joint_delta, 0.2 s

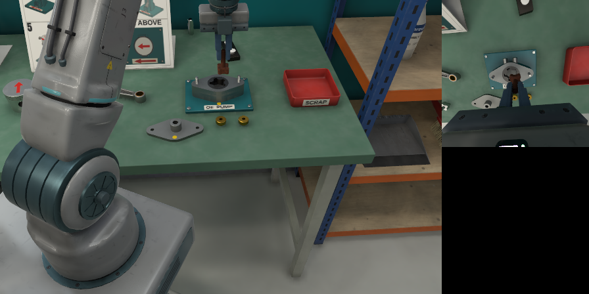R joints 5 33 6 96 -4 51 -24, 594 -8 134, 0 0 -100, 45 -89 0, 11. Torso joints 520. Base. Camera -134 -303 625, 64 26 -73, 38 -92 0

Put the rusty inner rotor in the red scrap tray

R537525497447501528458489 B500500500
